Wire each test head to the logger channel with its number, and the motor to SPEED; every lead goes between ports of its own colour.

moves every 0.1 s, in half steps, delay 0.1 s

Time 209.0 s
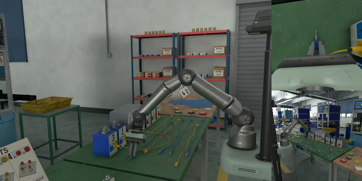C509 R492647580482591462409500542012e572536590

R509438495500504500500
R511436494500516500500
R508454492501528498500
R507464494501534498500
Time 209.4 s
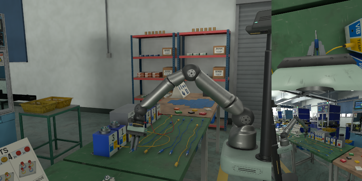C509 R494636579479591463413500550012e577529588

R506468496500536500500
R503468497500538500500
R500468496500538500500
R492470494500536500500
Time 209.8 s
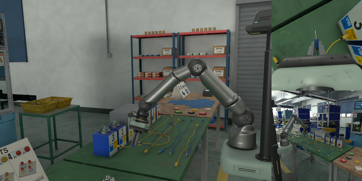C509 R495628578469591471431500572012e584522582

R484474497500536500500
R474480499500538500500e505498459
R469486502500538500500
R466496503500538500500
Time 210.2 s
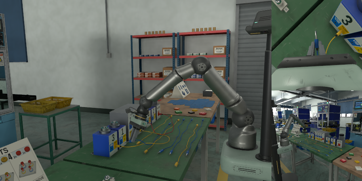C509 R491623577463591481454500589012e587519575

R465500504502538501500
R466506503502538501500
R469510502500538500500
R474518504500538500500
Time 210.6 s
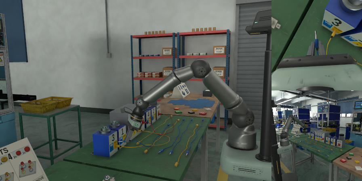C509 R483624578459591493482500598012e584523566

R477524503500538500500
R484528502500538500500
R489532504500538500500
R492532503501538503500
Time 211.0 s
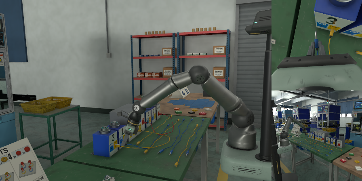C509 R479629579459591505511500599012e580530556

R492532503502536501500
R489530506500532500500
R483526510500526500500e479546469
R486516507500514500500e487530481
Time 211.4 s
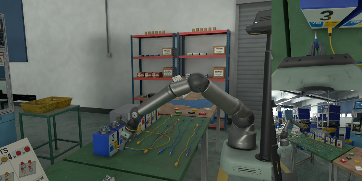C509 R477636580461591516537500593012e576539547

hold
hold
hold
R491500505
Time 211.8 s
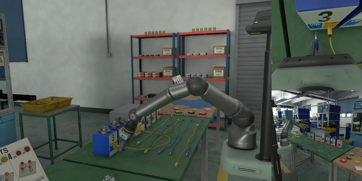C509 R475637580461591517540500592012e574542544

R484500511
R480500511
R482500507
R482500507
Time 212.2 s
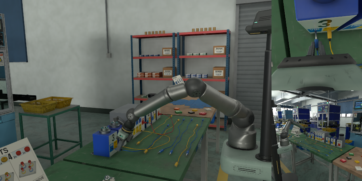C509 R472637582461591517540500592012e572544546

R481500509
R481500509
R478500510
R478500510501500503500
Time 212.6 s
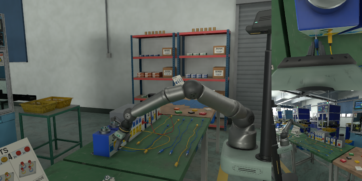C509 R468637584462591517540500592012e570547548

R475500511502500505500
R472500514503500508500
R475500513
R480500511502500505500
